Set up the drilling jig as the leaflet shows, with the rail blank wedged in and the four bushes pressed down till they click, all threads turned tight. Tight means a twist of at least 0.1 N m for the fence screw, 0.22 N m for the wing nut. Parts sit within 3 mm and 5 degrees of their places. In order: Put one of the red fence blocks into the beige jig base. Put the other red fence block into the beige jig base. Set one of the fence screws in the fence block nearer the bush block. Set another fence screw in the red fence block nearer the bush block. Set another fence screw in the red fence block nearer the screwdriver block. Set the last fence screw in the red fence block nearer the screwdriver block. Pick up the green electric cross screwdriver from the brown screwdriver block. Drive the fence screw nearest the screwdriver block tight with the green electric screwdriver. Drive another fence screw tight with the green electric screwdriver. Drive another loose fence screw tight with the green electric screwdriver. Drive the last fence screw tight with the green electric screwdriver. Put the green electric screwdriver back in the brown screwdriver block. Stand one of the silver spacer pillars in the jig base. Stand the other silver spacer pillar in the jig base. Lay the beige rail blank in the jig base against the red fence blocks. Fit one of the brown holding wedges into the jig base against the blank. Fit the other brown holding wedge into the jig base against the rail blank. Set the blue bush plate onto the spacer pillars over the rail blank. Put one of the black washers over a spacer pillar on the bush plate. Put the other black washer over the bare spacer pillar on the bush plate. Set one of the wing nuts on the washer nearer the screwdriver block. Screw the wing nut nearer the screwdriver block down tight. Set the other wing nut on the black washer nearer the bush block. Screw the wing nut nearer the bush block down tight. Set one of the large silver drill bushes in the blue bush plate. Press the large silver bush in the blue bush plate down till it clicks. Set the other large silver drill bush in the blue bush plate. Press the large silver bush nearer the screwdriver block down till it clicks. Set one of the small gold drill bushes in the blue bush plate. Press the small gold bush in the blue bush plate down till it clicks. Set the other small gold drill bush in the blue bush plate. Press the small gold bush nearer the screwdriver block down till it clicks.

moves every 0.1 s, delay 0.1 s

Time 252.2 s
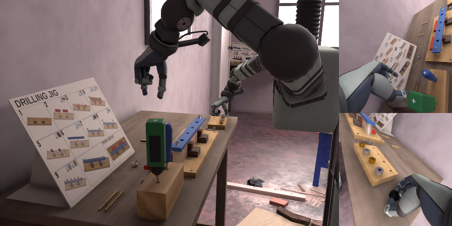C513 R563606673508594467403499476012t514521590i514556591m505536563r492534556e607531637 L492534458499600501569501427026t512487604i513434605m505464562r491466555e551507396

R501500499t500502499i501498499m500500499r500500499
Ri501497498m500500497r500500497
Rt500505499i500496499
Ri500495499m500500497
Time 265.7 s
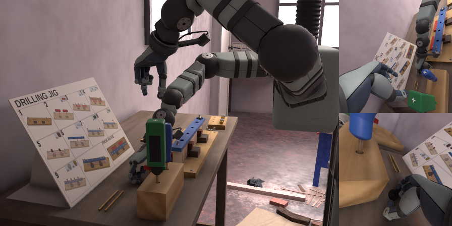C513 R485605487516594471413500451021t513516591i514563592m505537562r492534555e535530566 L492534458499600501569501427026t512487604i513434605m505464562r491466555e551507396

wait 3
Ri500499500
Rt501503500i501495500
Rt501505500
R501500500i501495500
Ri500495500
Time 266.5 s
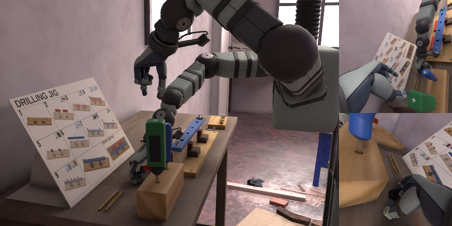C513 R485605487516594471413500451017t514518591i514559592m505537562r492534555e535530566 L492534458499600501569501427026t512487604i513434605m505464562r491466555e551507396

Rt500502500i500495500
R502499501500501500500t500502500i500495500
Rt499499499i500499499
R501500501t500502499i501497498m500500499r500500499
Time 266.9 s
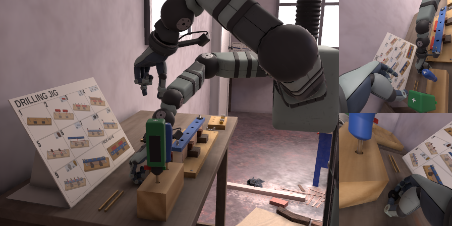C513 R485605487516594471413500451012t514521591i514555592m505537562r492534555e535530566 L492534458499600501569501427026t512487604i513434605m505464562r491466555e551507396

Rt500503498m500500498r500500498
Rt501504499i501496499m500500497
Rt500504499i500495499r500500498
Rm500500497r500500498
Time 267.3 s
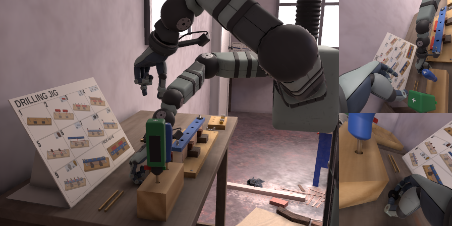C513 R485605487516594471413500451012t514521590i515555591m505537560r492534553e535530566 L492534458499600501569501427026t512487604i513434605m505464562r491466555e551507396

Rt500504498i501494498r500500498
Rt500505497i501493497m500500497r500500498
Rt500506497i501492497r500500498
Rt500507497i501491496m500500497r500500498
Rr500500498
